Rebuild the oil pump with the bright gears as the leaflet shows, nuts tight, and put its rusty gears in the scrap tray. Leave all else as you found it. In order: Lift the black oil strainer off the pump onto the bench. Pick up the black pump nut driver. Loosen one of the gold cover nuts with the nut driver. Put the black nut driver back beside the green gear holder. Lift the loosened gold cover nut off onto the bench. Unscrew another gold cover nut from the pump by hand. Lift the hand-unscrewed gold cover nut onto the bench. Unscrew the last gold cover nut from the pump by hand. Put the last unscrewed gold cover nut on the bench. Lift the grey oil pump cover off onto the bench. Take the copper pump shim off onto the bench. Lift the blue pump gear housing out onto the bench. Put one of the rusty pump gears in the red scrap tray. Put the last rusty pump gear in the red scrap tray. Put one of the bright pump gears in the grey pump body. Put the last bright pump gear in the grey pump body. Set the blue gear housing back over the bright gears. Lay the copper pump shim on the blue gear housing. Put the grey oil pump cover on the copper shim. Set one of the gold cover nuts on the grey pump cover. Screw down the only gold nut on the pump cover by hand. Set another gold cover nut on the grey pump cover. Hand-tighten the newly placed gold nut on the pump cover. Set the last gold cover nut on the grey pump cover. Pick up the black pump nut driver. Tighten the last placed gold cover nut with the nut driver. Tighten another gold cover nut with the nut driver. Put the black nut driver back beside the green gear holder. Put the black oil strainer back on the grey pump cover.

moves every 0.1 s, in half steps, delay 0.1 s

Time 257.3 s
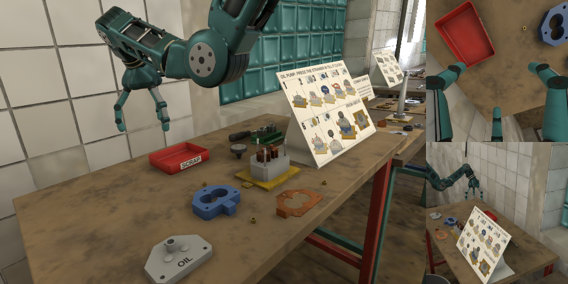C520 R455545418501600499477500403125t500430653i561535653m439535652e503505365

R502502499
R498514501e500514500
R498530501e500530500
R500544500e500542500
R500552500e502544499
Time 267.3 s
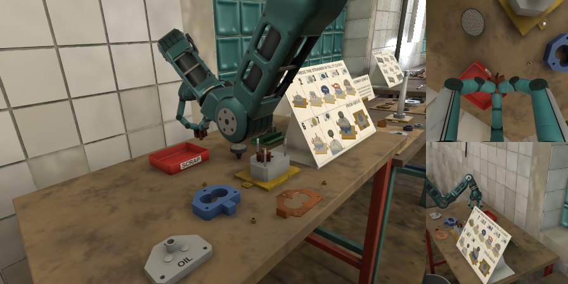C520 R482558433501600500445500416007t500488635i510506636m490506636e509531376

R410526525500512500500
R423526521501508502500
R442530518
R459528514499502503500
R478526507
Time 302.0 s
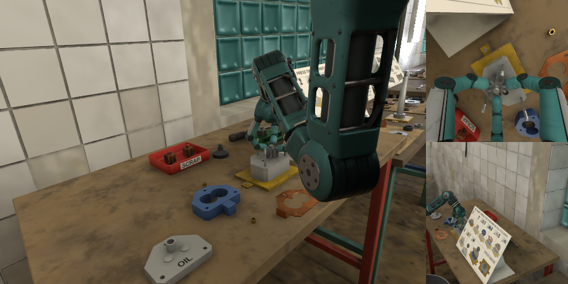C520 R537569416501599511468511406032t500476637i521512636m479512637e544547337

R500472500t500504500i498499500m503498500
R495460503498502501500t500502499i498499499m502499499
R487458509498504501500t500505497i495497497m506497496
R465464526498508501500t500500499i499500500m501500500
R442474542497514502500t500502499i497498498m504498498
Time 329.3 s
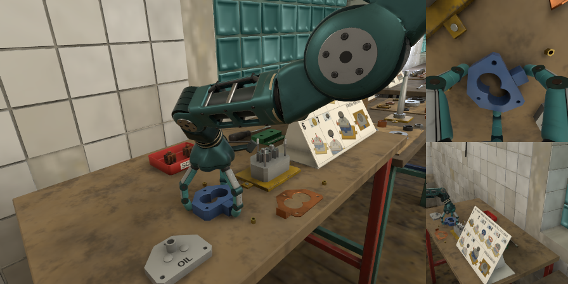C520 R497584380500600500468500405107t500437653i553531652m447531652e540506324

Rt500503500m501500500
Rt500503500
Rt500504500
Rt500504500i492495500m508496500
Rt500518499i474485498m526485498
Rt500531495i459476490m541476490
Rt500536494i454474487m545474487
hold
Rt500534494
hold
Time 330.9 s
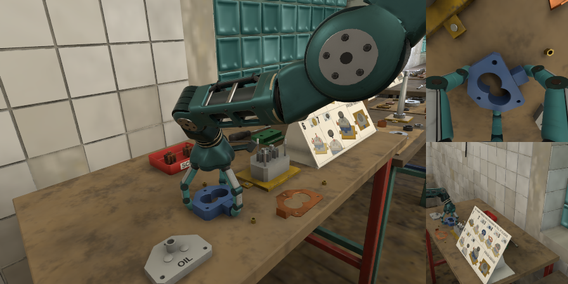C520 R497583380500600500468500405100t500442653i552530652m450529653e541507323

R503444505501498502500
R511424509
R517418515500498500500i454474486m544476486
R528418527500496500500m544476486
R541426535m544476486
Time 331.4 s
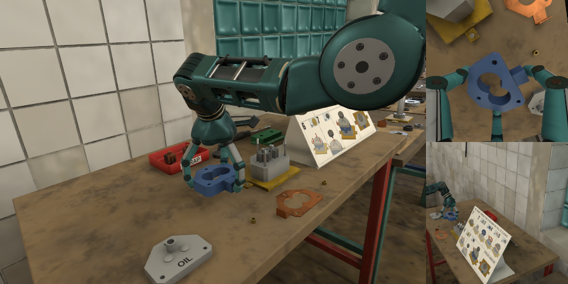C520 R500567383500600500470500405100t500442653i552530652m450529653e545509323

R553432546500496500500m544476487
R559444552500496500500m544476487
R565454557502496499500m545476486
R567462559503496501500m545476486
R565470557m545477486
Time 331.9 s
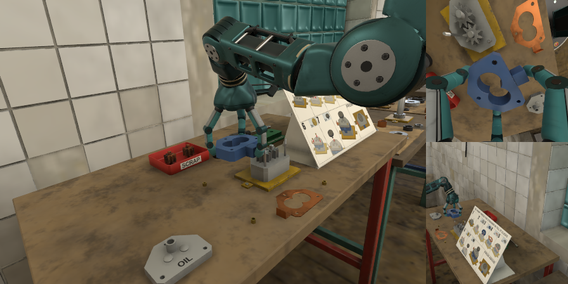C520 R515555396500600500474500404100t500442653i552530652m450529653e551509328

R564476555500502500500m545477487
R559480552500504500500m545477486
R553486546502506499500m545477486
R545492537502506499500m545477486
R537498530502506499500m545477487
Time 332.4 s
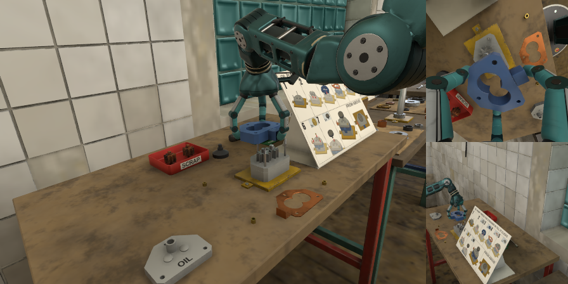C520 R530553409500600500470500404100t500442653i552530652m450529653e555507335

R526504521m545477486
R519510514500502500500m545477486
R509510506m545477486
R504506502m545477486
R501500497m545477486
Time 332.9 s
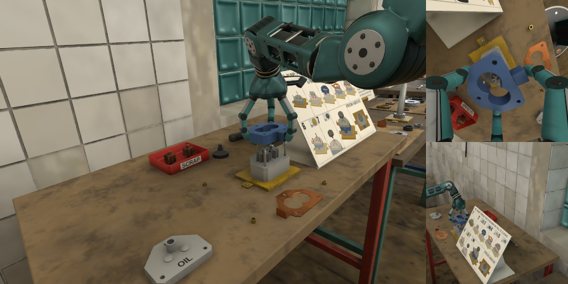C520 R534556413500600500469500405100t500442653i552530652m450529653e557506337

R501498497m545478486
Rm545478486
Rm545478486
Ri454474486m545478486
Ri454474486m545478486
Ri454474486m545478486
Ri454474486m545478486
Ri454474486m545478486
Ri454474486m546478486
R502492496i454474486m546478486
Ri453474486m546478486
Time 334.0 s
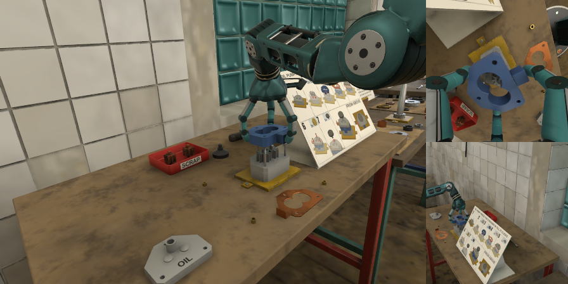C520 R534557413500600500469500405100t500442653i552530652m450529653e557506336

Ri453474486m546479486
Ri453475486m546479486
Ri453475486m546479486
Ri453475486m546479486
R502494499i453475486m546479486
R503500498501502502500i453475486m546479486
R505506497i453475486m546479486
R502510496i453475486m546479486
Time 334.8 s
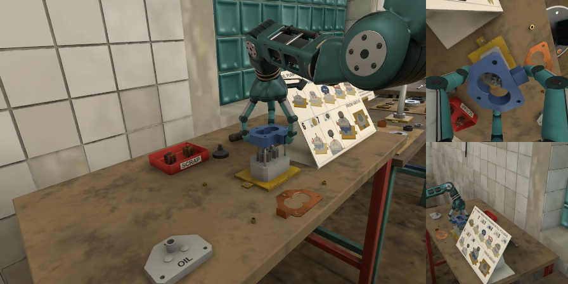C520 R534558413499600500468500405100t500442653i552530652m450529653e557507336

R501508497i453475486m546479486
R501506497i453475486m546479486
R501502497i453475486m546479486
Ri453475486m546479486
Ri453474486m546479486
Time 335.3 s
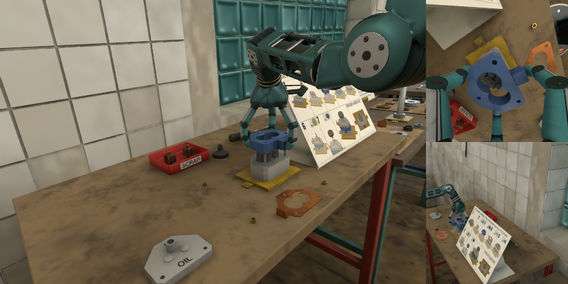C520 R534561412499600500468500405100t500442653i552530652m450529653e557507335

Ri453474486m546479486
Ri453474486m546479486
R502494499i453474486m546480486
R502500499i453474486m546480486
R501508497i453474486m546480486
R501516497i453474486m546480486
R501522497i453474486m546480486
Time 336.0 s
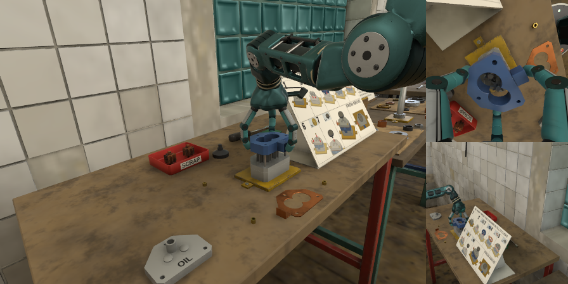C520 R534563412499600500468500405100t500442653i552530652m450529653e557507335

R501524497i453474486m546480486
R501520497t500533494i453474486m546480486
R501516497i452474486m546480487
R501510497i452474486m546480487
R502504499i452474486m546480486
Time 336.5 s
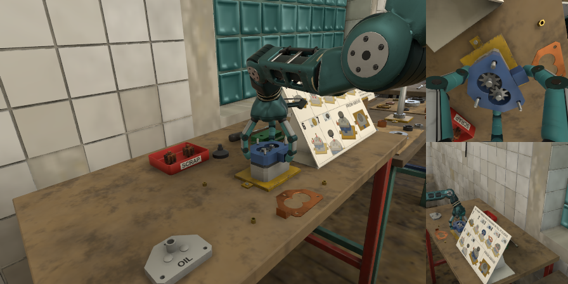C520 R534570412499600500468500405100t500442653i552530652m450529653e557507336

R502498499i453475486m546480486
Ri453475486m546480486
R501494497i453475486m546480486
Ri453474486m546480486
Ri452474486m546480486
R501500497t500517499i474486497m525490497
Rt500501500i500500501m500500501
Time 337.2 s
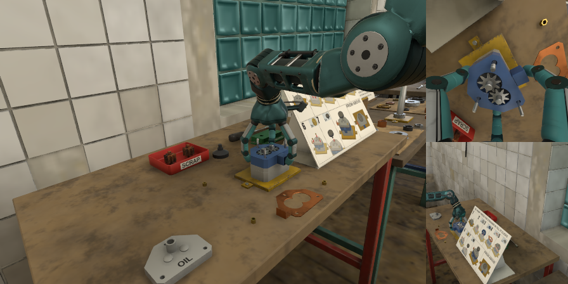C520 R534571412500600501468500405100t500442653i552530652m450529653e557507336

Rt500499500i501500500m499500500
Rt500499500i501501500m499501500
Rt500499500i501501500m499501500
Rt500498500i502501500m498501500
Rt500491500i507504500m493504500
Rt500490500i505503500
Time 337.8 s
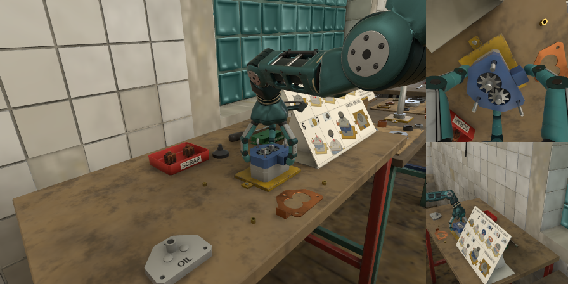C520 R534571412499600501468500405108t500438653i555532653m446531653e557507336

Rt500494500i503501500m496502500
Rt500499500
Rt500502500
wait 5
R499500503
hold
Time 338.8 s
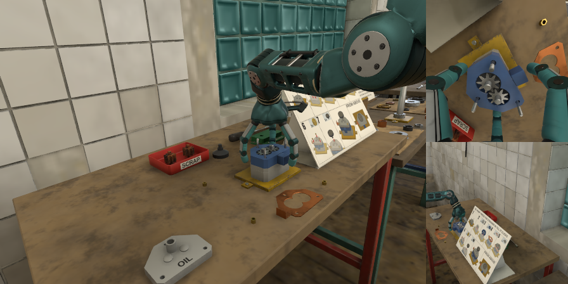C520 R534572412499600501468500405119t500432653i559534653m441534653e557507336

hold
hold
R500494500t500497500i502501500m497502500
R500486500
R500480500
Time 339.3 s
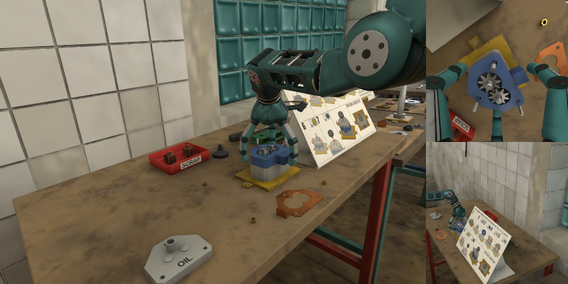C520 R534570413499600501468500405123t500430653i560535653m439535653e557507336

R502478499t500504500i498499500m501499500
R500476500t500510500i492496500m507496500
R499474498t500513500i490494500m509495500
R499472498i490494500m509495500
R499470496500498500500i490494500m509495500
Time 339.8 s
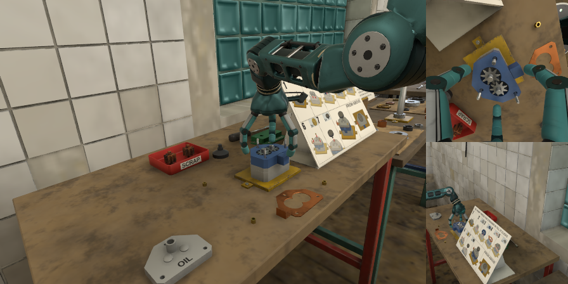C520 R534564412499600501468501405103t500442653i552530653m447531653e557507335

R500466490500496500500t500502500i490494500m509495500
R499464481500494500500t500504500i490494500m509495500
R498470465500492500500t500506500i490494496m510494500
R498478451499490498500t500508500i490494491m510494495
R497492439499488498500t500509500i490494487m510494490
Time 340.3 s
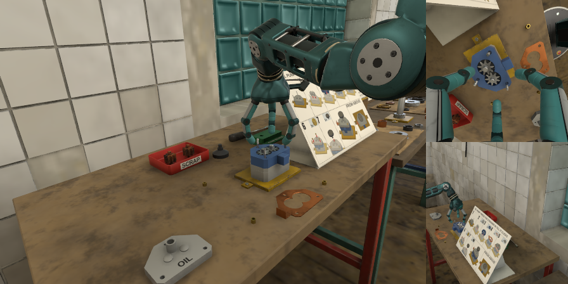C520 R534556406499600501473501404075t500449653i536521649m461523652e559510330

R496504437498484501500t500512494i490494488m510494486
R497516435498480501500t500512489i491495492m510494488
R498520436500480500500t500511487i491495497m510495493
R497524439499478498500t500511489i494497499m509495497
R497526439497478499500t500509494i495497500m505497499
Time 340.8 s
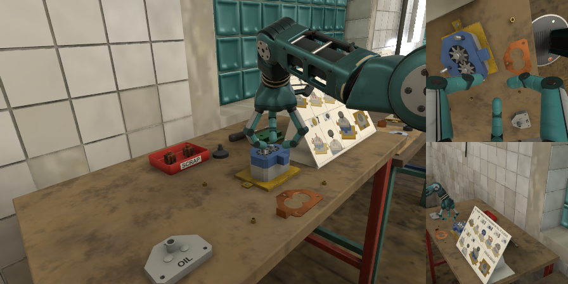C520 R533560389500600501490501401040t500467639i522513637m477513637e564516316

R496528440498478501500t500507497m505497499
R497530442500478500500t500505499i498499500m503498500
R498534443500478500500t500504500
R497534446500480500500t500504500
R499534452498484501500i498499499m501499499
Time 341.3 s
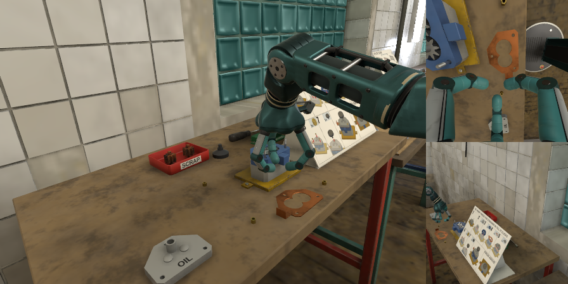C520 R532567375500600501509501400028t500476637i519511637m481511637e571519303

R496534459498486501500t500505498i495497497m504497497
R498536468500490500500t500500499i499499499m501499499
R499534474500492500500t500501501i501501501m499501501
R499530481500494500500
R500528486500496500500t500500501
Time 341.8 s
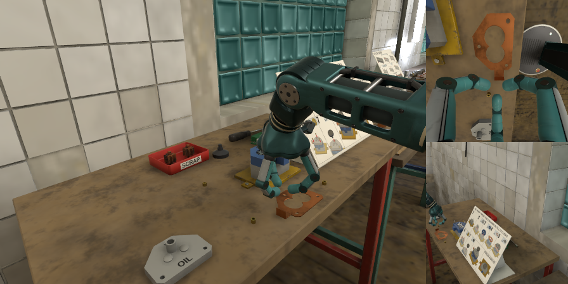C520 R532576367500600500518500402025t500479637i518510636m482510636e575520297

R500524493500496500500
R501518497
R500514500
R500510500
R500508500
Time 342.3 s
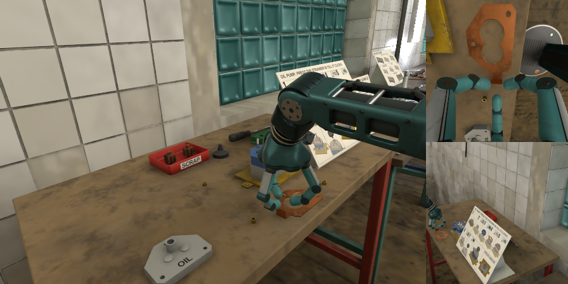C520 R532581366500600500520500402026t500478637i518511637m482511636e576520296

R500504500
R500502500
hold
hold
R498510501
R498520501
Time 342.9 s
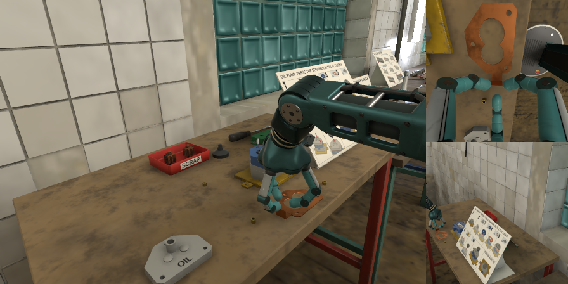C520 R532582366500600500520500402026t500478637i518511637m482511636e576520296

R498526501500502500500
R498526501
R500522500
R500516500
hold
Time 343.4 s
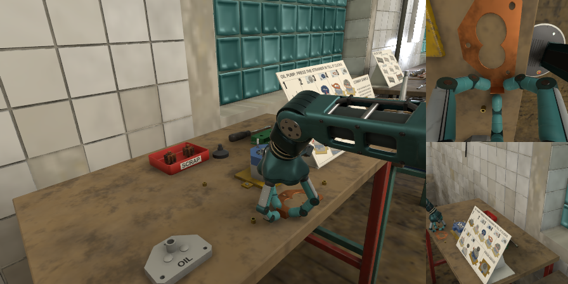C520 R531588366500600500519500402026t500478637i518511637m482511636e575520297

hold
hold
Rt500506500i495497500m504498500
hold
Rm504498500
Rt500504500i495497500m504497500
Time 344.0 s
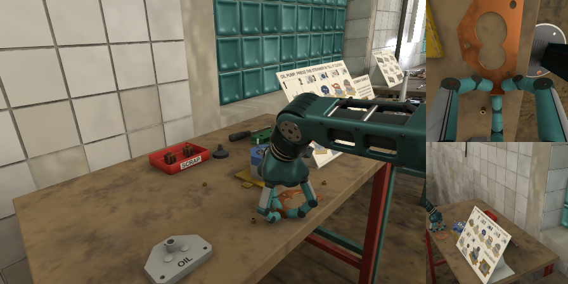C520 R531588366500600500519500402016t500484637i514508637m485509636e575520297

Rt500504500i495497500m504498500
Rt500504500m504497500
Rt500505500i495497500m504497500
Rt500505500i495497500m504497500
Rt500505500i495497500m505497500
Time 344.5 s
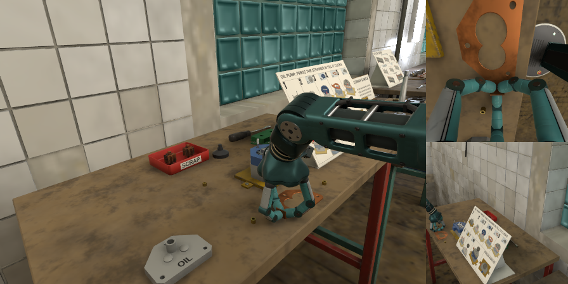C520 R531588366500600500519500402003t500490637i508505637m490506637e575520297

Rt500503497i496497496m505497496
R500502500t500509492i487493488m514492488
Rt500515486i480488478m521488478
Rt500516486i478487476m523487476
hold
hold
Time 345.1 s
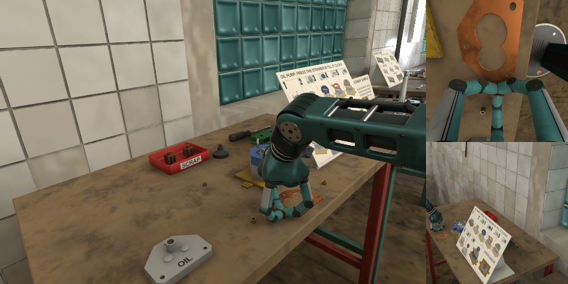C520 R531588366500600500519500402000t500494635i506503636m490506637e575520297

R500498500503500498500
R500494500505500494500
R500492500509500489500
R500488500511500488500
R498478501509500492500
R500466500
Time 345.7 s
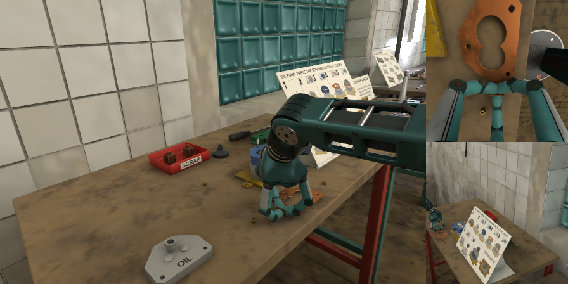C520 R532586366507600506519505402000t500494635i506503636m490506637e575520297

R499446503
R499430506
R496414515499498498500
R492406527
R484410547
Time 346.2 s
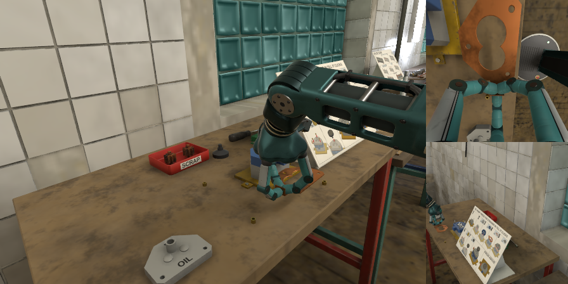C520 R531569368508599507520506402000t500494635i506503636m490506637e573520299

R477424566500498500500
R474450586
R472476594
R474494590
R476502579502502499500
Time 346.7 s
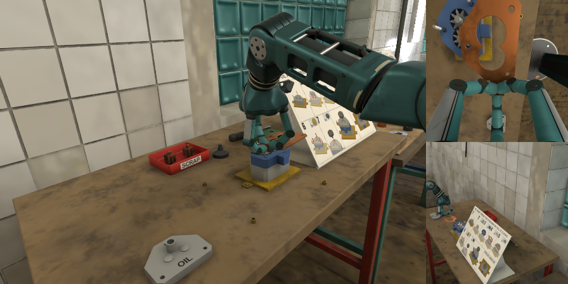C520 R525556387508599507521505402000t500494635i506503636m490506637e561516316

R481510561
R485512546
R491516526
R496514512
R499512503
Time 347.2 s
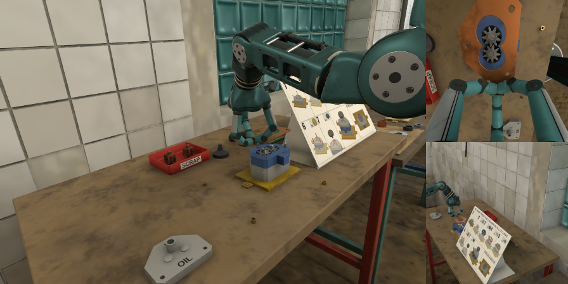C520 R521559400508599507520505402000t500494635i506503636m490506637e557512324

hold
hold
R500500500
hold
hold
hold
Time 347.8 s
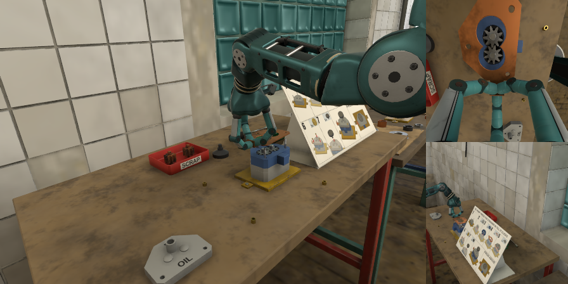C520 R521560400508599507520506402000t500494635i506503636m490506637e557512324

R502508499498500504500
R502516499495500506500
R502526499
R500528500
R500530500
R499526498
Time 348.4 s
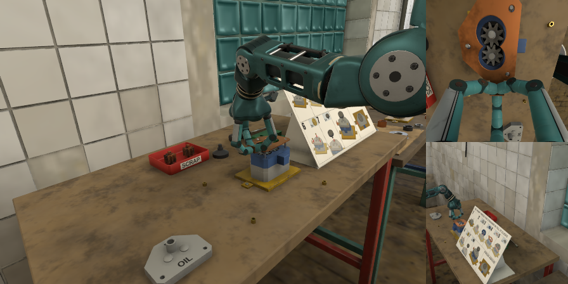C520 R521566400505600505520504402000t500494635i506503636m490506637e558512325

R499518498
R501512497
hold
hold
hold
